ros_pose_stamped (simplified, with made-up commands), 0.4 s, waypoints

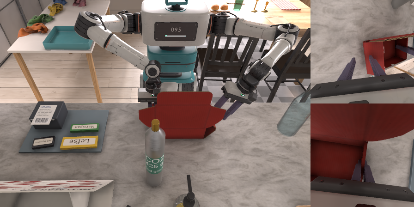R 476 -113 29, 27 -1 -96, 0 -100 1, 9. L 482 178 86, 0 -38 -93, 0 -93 38, 54. Base. Camera 1107 -127 776, -71 3 -70, 2 100 2
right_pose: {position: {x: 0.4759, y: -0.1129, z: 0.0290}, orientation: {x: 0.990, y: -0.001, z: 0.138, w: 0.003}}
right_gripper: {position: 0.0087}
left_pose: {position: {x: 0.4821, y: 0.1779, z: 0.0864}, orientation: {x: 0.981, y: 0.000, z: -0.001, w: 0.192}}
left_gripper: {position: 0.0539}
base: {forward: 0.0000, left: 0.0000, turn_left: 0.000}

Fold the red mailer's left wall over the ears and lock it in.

right_pose: {position: {x: 0.4751, y: -0.1115, z: 0.0244}, orientation: {x: 0.991, y: -0.003, z: 0.131, w: 0.000}}
right_gripper: {position: 0.0044}
left_pose: {position: {x: 0.4800, y: 0.1611, z: 0.0896}, orientation: {x: 0.986, y: 0.001, z: 0.025, w: 0.165}}
left_gripper: {position: 0.0540}
base: {forward: -0.0003, left: 0.0000, turn_left: 0.000}
